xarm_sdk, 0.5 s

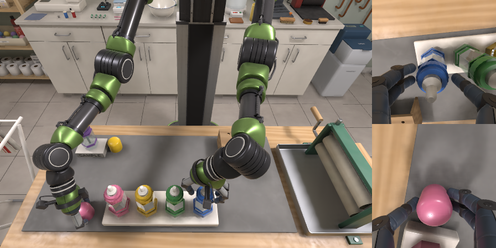R 754 -403 32, 0 0 -100, -93 -36 0, 44, tips 0 -31 145, 12 29 146, -12 30 146. L 737 -19 140, 0 0 -100, -19 -98 0, 59, tips 0 38 145, 12 -38 146, -12 -39 146. Base. Camera 988 -83 734, -66 1 -75, 0 100 2
right.set_servo_cartesian([754.4, -402.5, 31.5, -179.9, -0.1, -68.7])
right.set_gripper_position(296)
right.move_thumb(0.0, -31.2, 144.8)
right.move_index(11.5, 29.1, 146.2)
right.move_middle(-11.5, 30.5, 146.4)
left.set_servo_cartesian([736.8, -19.4, 140.2, -179.7, 0.1, -10.8])
left.set_gripper_position(399)
left.move_thumb(0.0, 38.0, 144.9)
left.move_index(11.5, -38.0, 146.4)
left.move_middle(-11.5, -38.7, 146.5)
base.move(0.0, 0.0, 0.0)

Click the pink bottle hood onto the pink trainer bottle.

right.set_servo_cartesian([754.4, -402.8, 30.7, -179.9, -0.1, -68.7])
right.set_gripper_position(177)
right.move_thumb(0.0, -10.4, 138.8)
right.move_index(11.5, 13.3, 142.7)
right.move_middle(-11.5, 13.0, 141.9)
left.set_servo_cartesian([735.9, -18.9, 140.6, -179.7, 0.1, -10.8])
left.set_gripper_position(402)
left.move_thumb(0.0, 39.5, 145.9)
left.move_index(11.5, -38.4, 146.3)
left.move_middle(-11.5, -37.7, 146.5)
base.move(-0.1, 0.1, 0.0)
